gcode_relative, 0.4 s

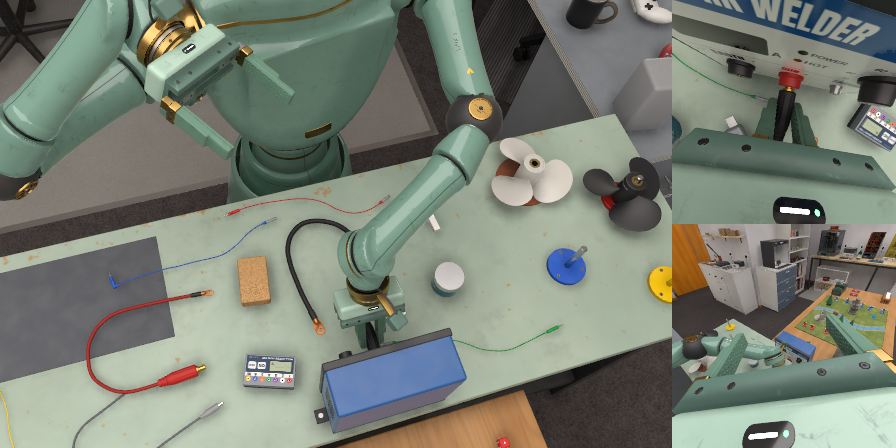R 389 -205 518, 87 45 -22, 49 -84 21, 110. L 589 -103 60, 39 -7 -92, -16 -99 0, 21. Camera 809 -335 1129, -37 23 -90, 44 90 5

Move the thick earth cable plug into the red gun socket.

T1 G91 G1 X0.1 Y-0.1 Z0.0
T2 G91 G1 X4.5 Y-0.8 Z0.0 A0.0 B0.0 C0.0 S0.2
